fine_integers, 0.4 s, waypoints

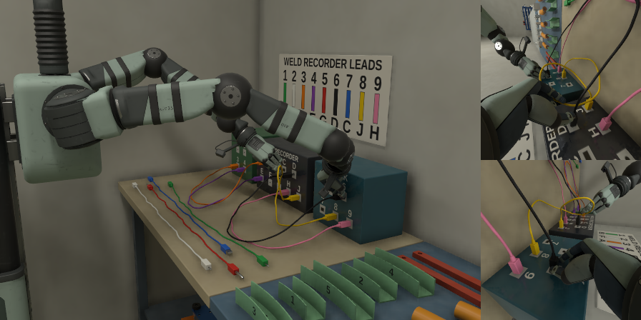R 674 -275 112, 63 3 -78, -4 100 1, 0, tips 14 32 103, 13 52 106, 5 38 53, -8 36 47. L 620 -50 124, 65 -2 -76, 1 100 -1, 12, tips 13 -21 105, 13 -56 105, 5 -36 62, -8 -33 55. Base. Camera -24 -1123 466, 43 87 -24, 90 -44 0
67417,-27493,11225,-447,24652,237,0,1431,3229,10339,1290,5171,10650,541,3800,5315,-835,3607,4710,61987,-4967,12406,96,24378,-217,1245,1279,-2135,10463,1278,-5649,10488,505,-3630,6230,-848,-3343,5508,0,0,0

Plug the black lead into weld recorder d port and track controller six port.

67346,-27414,11447,-438,24635,247,0,1860,6784,8072,2288,811,7705,539,3802,5306,-836,3623,4741,62190,-5298,12051,107,24380,-245,1286,1288,-2121,10464,1266,-5604,10472,504,-3631,6242,-849,-3410,5503,27,13,1
